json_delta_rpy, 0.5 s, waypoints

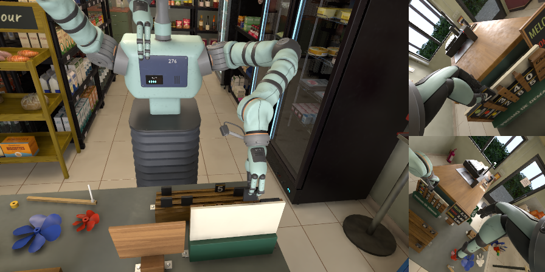R 404 -40 540, 0 0 -100, 100 0 0, 81, tips 13 -10 103, 18 89 104, 3 90 105. L 624 219 247, 2 0 -100, -100 0 -2, 5, tips 13 -30 104, 18 -47 105, 3 -48 105. Base. Camera 1074 8 701, -83 14 -53, 14 99 5

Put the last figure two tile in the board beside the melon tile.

{"right": {"position": {"x": -0.3, "y": 0.0, "z": 0.1}}, "left": {"position": {"x": 5.8, "y": -2.0, "z": -15.4}, "rotation": {"roll": -2.9, "pitch": -1.0, "yaw": 2.1}, "grip": 0.00, "thumb": {"thumb_x": 0.5, "thumb_y": -4.5, "thumb_z": -1.5}, "index": {"index_x": 0.0, "index_y": 4.0, "index_z": -1.5}, "middle": {"middle_x": 0.0, "middle_y": 1.5, "middle_z": 0.0}}, "base": {"forward": 0.2, "left": 0.0, "turn_left": 0.0}}
